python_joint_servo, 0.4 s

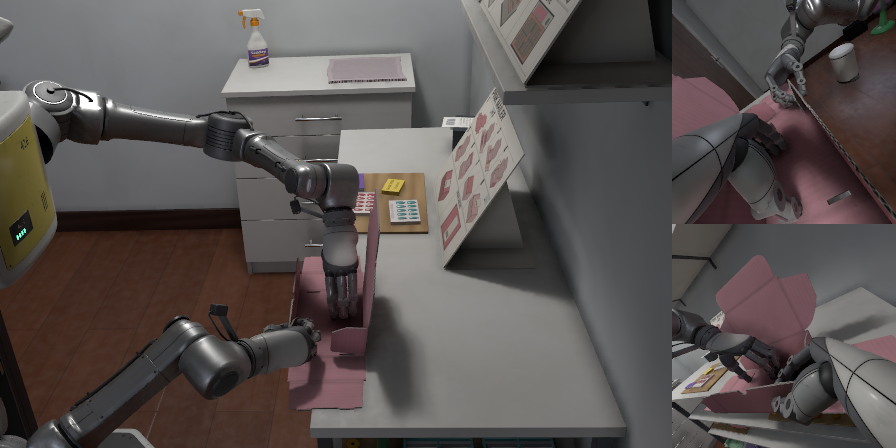R joints 15 30 -23 115 56 -43 57, 611 -83 841, -2 91 -41, 100 3 0, 9, tips 16 37 134, 25 63 135, 7 62 135, -11 59 131. L joints 63 36 -59 86 90 -60 -31, 682 37 818, 0 -1 -100, -11 99 -1, 73, tips 11 -6 133, 24 -95 135, 6 -95 134, -11 -97 131. Torso joints 653. Base. Camera 786 -1175 1659, -7 87 -48, 100 5 -5
right.servo_j([0.270, 0.532, -0.396, 1.999, 0.974, -0.757, 0.987])
right.gripper.move(0.009)
right.move_thumb(0.016, 0.037, 0.134)
right.move_index(0.025, 0.063, 0.135)
right.move_middle(0.007, 0.062, 0.135)
right.move_ring(-0.011, 0.059, 0.131)
left.servo_j([1.097, 0.632, -1.028, 1.499, 1.562, -1.048, -0.542])
left.gripper.move(0.073)
left.move_thumb(0.011, -0.006, 0.133)
left.move_index(0.024, -0.095, 0.135)
left.move_middle(0.006, -0.095, 0.134)
left.move_ring(-0.011, -0.097, 0.131)
torso.move(0.653)
base.move(0.000, 0.000, 0.000)

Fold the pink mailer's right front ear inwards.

right.servo_j([0.282, 0.544, -0.392, 1.980, 1.003, -0.751, 0.972])
right.gripper.move(0.012)
right.move_thumb(0.016, 0.036, 0.133)
right.move_index(0.025, 0.064, 0.135)
right.move_middle(0.007, 0.063, 0.134)
right.move_ring(-0.011, 0.062, 0.131)
left.servo_j([1.090, 0.622, -1.038, 1.480, 1.562, -1.050, -0.555])
left.gripper.move(0.072)
left.move_thumb(0.011, -0.007, 0.134)
left.move_index(0.025, -0.096, 0.135)
left.move_middle(0.006, -0.095, 0.136)
torso.move(0.652)
